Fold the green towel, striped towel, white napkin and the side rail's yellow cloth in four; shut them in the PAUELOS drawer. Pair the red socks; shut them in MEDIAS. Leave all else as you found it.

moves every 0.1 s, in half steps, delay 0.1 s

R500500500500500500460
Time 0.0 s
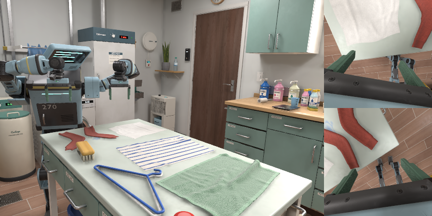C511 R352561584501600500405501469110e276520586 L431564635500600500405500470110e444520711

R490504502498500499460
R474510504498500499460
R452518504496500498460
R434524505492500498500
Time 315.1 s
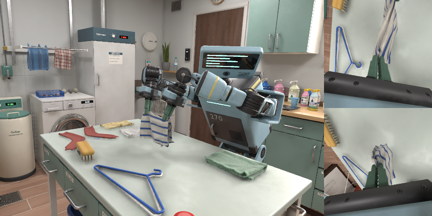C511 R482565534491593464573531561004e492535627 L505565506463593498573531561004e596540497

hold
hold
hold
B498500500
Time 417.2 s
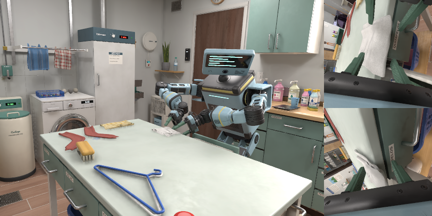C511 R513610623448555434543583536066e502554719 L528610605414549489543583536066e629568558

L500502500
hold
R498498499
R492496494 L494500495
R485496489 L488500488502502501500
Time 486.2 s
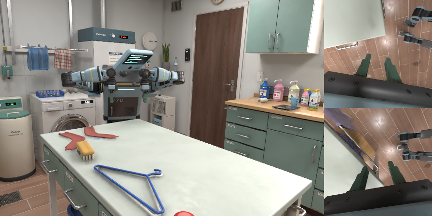C511 R408577676500600500475500597050e334537670 L470577685500600499475501597036e536531725

B499483510
B499484510
B499486509
B499487508
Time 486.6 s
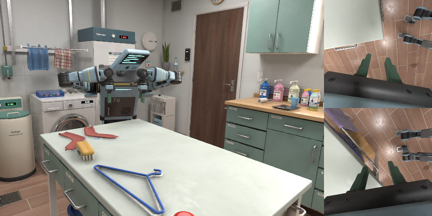C511 R404577675500600500472500596050e330537665 L466577686500600499472501596036e529531728

B499488507
B499490507
B500491506
B500492505
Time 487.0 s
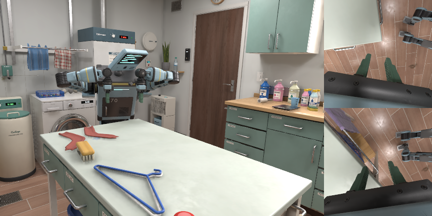C511 R402577674500600500470500595050e328537662 L463577686501600499470501595036e526531729

B500494504
B500495503
B500496502
hold
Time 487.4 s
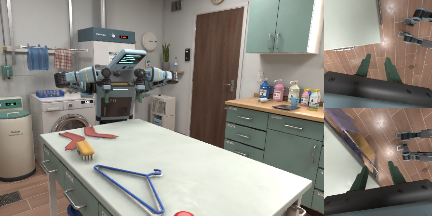C511 R400577673500600500468500595050e327537661 L461577686500600499469501595036e524531730

hold
B499499501
B499498502
B500496503
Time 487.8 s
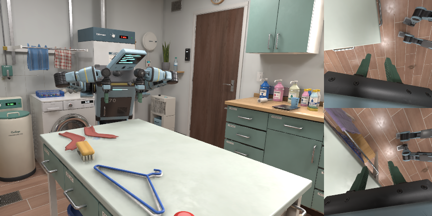C511 R400577673500600500468500595050e326537661 L461577686500600499468501595036e524531730

B500494504
B499492505
B499491505
B499489506
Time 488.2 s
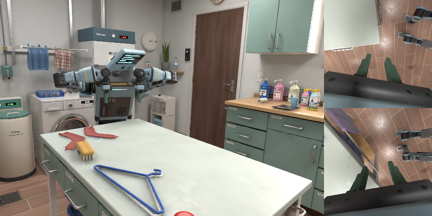C511 R399577672500600500467500594050e325537659 L460577686500600499467501594036e521531731

B499487508
B498486509
B498484510
B498483511
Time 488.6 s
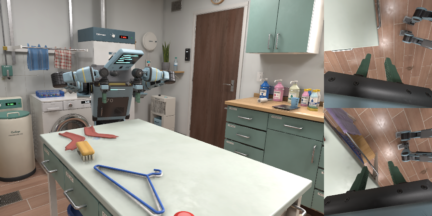C511 R396577671500600500465500594050e323537657 L457577687500600499465501594036e518531732

B498481512
B498480513
B498478514
B498477515
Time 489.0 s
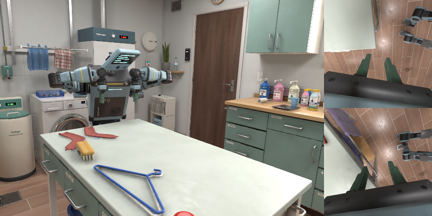C511 R392577669500600500461500592050e318537651 L451577687501600499461501592036e509531736

B498475515
B498474516
B498473517
B497471518
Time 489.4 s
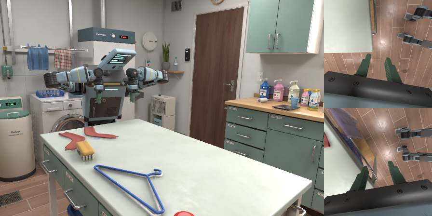C511 R386577666500600500457500590050e314537645 L445577687501600499457501590036e501531738

B497470519
B497469520
B497468520
B497467521
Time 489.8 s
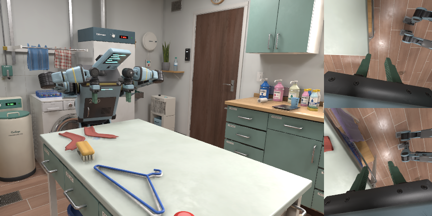C511 R381577663500600500453500588050e310537639 L438577687501600499453501588036e492531741

B497466521
B497465522
B497464523
B497464523
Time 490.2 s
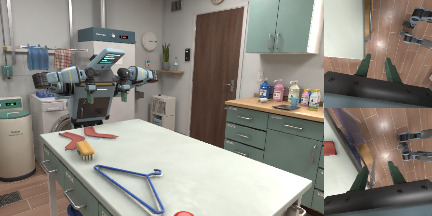C511 R373577658500600500446500584050e304537628 L429577686501600499446501584036e477531744

B497462524
B497462524
B497461525
B497461524
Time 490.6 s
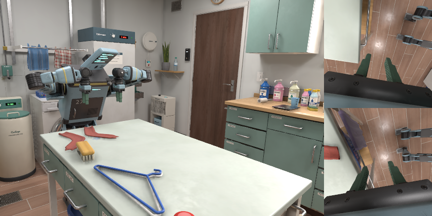C511 R366577653500600500440500580050e299537617 L419577685501600499440501580036e463531746

B496461525
B496460526
B497460525
B497459525
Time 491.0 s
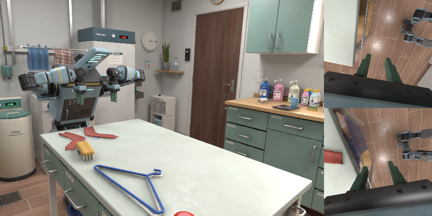C511 R359577648500600500435500576050e296537609 L411577683501600499435501576036e452531747

B497458526
B496458526
B496459526
B496459527
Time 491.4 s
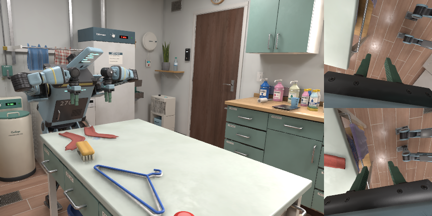C511 R352577640500600500429500571050e292537597 L401577680501600499429501571036e437531747

B497459526
B497459526
B497459526
B496459526
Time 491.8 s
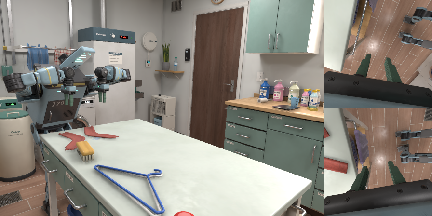C511 R346577633500600500424500565050e289537585 L391577676501600499424501565036e422531745

B496460525
B497461525
B497460525
B497460525
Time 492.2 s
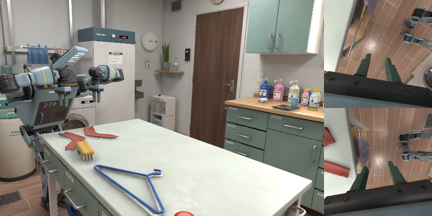C511 R340577624500600500419500558050e287537570 L381577671501600499419501558036e404531743

B497461524
B497463523
B496464523
B496465523
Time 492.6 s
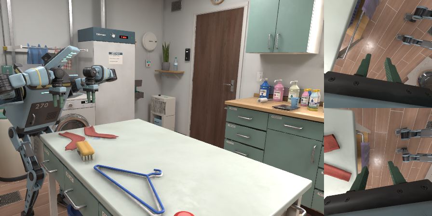C511 R335577617500600500415500553050e287537561 L374577666501600500415501553036e394531740

B497465522
B497466521
B497467521
B497468520
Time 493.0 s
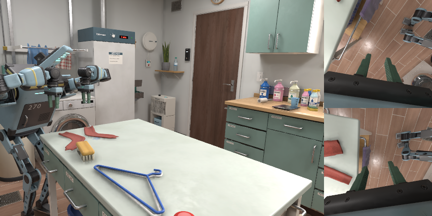C511 R331577609500600500411500546050e287537548 L366577661501600500411501546036e379531735

B498469519
B498470519
B497471518
B497473517
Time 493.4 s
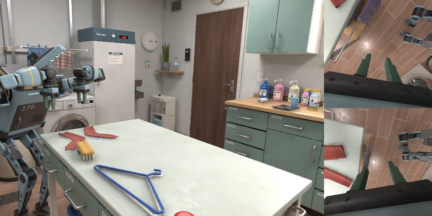C511 R328577602500600500409500541050e287537538 L360577656501600500409501541036e369531731

B497474517
B498475516
B498477515
B498478514
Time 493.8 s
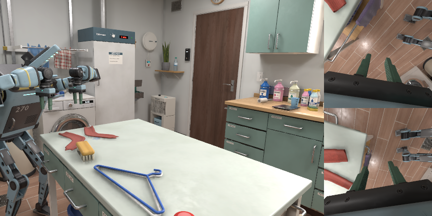C511 R326577597500600500407500537050e288537533 L355577652501600500407501537036e362531728

B498480513
B498481512
B498482511
B499484510
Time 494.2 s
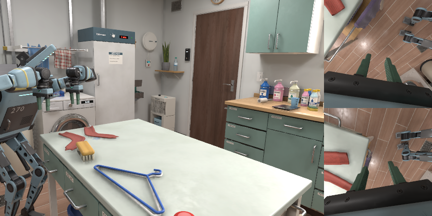C511 R325577592500600500405500533050e289537525 L351577648501600500406501533036e354531724

B499486509
B499488508
B499489506
B499490506
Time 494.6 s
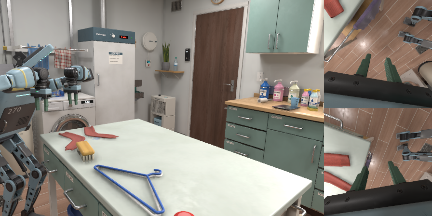C511 R324577588500600500405500530050e290537521 L349577646501600500405501530036e350531721

B499492505
B499494504
B499496502
B500498501
